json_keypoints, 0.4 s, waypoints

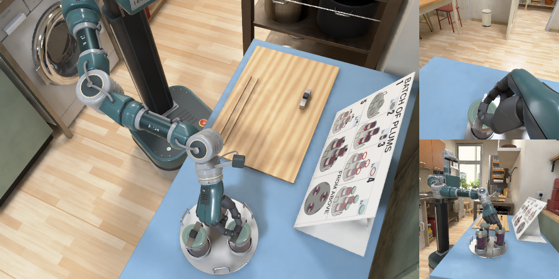R 821 -254 139, 51 21 -83, 38 -92 -1, 6, tips 16 31 124, 16 58 125, 7 45 63, -10 43 56, -22 42 50. Camera 1069 -418 1052, -45 26 -85, 63 77 -10
{"arm": {"points": [759.7, -279.5, 239.1, 815.6, -241.8, 139.0, 825.5, -265.6, 138.8], "thumb": [16.1, 31.0, 124.3], "index": [16.5, 58.3, 125.4], "middle": [6.9, 45.2, 62.8], "ring": [-10.0, 43.1, 55.5], "little": [-22.0, 41.9, 50.4]}}

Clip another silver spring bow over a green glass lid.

{"arm": {"points": [760.2, -280.3, 234.4, 816.8, -244.5, 134.3, 824.7, -262.9, 134.2], "thumb": [18.3, 48.3, 119.1], "index": [18.7, 41.4, 119.4], "middle": [6.8, 44.7, 63.0], "ring": [-10.3, 42.5, 55.7], "little": [-21.2, 41.0, 51.1]}}
